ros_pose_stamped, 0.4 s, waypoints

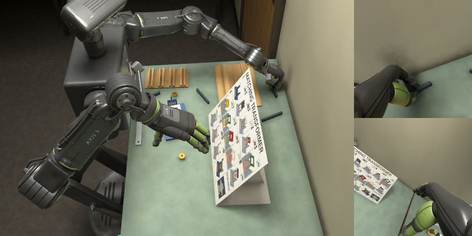R 287 -400 499, 0 0 -100, 100 0 0, 96, tips 15 -12 123, 21 106 124, 4 106 125, -13 107 122, -28 104 102. L 680 224 20, 0 0 -100, -95 -30 0, 4, tips 15 -37 124, 24 -54 126, 6 -56 125, -10 -40 64, -21 -39 58. Base. Camera 321 -940 1234, -4 64 -77, 100 -1 -6
right_pose: {position: {x: 0.2871, y: -0.4003, z: 0.4993}, orientation: {x: -0.707, y: -0.707, z: 0.000, w: 0.001}}
right_gripper: {position: 0.0960}
right_thumb: {thumb_x: 0.0149, thumb_y: -0.0121, thumb_z: 0.1231}
right_index: {index_x: 0.0211, index_y: 0.1057, index_z: 0.1242}
right_middle: {middle_x: 0.0040, middle_y: 0.1063, middle_z: 0.1253}
right_ring: {ring_x: -0.0125, ring_y: 0.1067, ring_z: 0.1216}
right_little: {little_x: -0.0282, little_y: 0.1044, little_z: 0.1022}
left_pose: {position: {x: 0.6798, y: 0.2238, z: 0.0197}, orientation: {x: -0.805, y: 0.593, z: 0.001, w: 0.000}}
left_gripper: {position: 0.0036}
left_thumb: {thumb_x: 0.0151, thumb_y: -0.0365, thumb_z: 0.1245}
left_index: {index_x: 0.0243, index_y: -0.0543, index_z: 0.1259}
left_middle: {middle_x: 0.0063, middle_y: -0.0558, middle_z: 0.1253}
left_ring: {ring_x: -0.0100, ring_y: -0.0400, ring_z: 0.0641}
left_little: {little_x: -0.0213, little_y: -0.0391, little_z: 0.0577}
base: {forward: 0.0000, left: 0.0000, turn_left: 0.000}

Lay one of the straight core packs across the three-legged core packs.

right_pose: {position: {x: 0.2871, y: -0.4004, z: 0.4993}, orientation: {x: -0.707, y: -0.707, z: 0.000, w: 0.001}}
right_thumb: {thumb_x: 0.0149, thumb_y: -0.0120, thumb_z: 0.1231}
right_index: {index_x: 0.0211, index_y: 0.1056, index_z: 0.1243}
left_pose: {position: {x: 0.6799, y: 0.2240, z: 0.0273}, orientation: {x: -0.805, y: 0.593, z: 0.000, w: 0.001}}
left_gripper: {position: 0.0000}
left_thumb: {thumb_x: 0.0160, thumb_y: -0.0485, thumb_z: 0.1202}
left_index: {index_x: 0.0226, index_y: -0.0479, index_z: 0.1239}
left_middle: {middle_x: 0.0055, middle_y: -0.0511, middle_z: 0.1230}
left_ring: {ring_x: -0.0100, ring_y: -0.0400, ring_z: 0.0598}
left_little: {little_x: -0.0209, little_y: -0.0396, little_z: 0.0541}
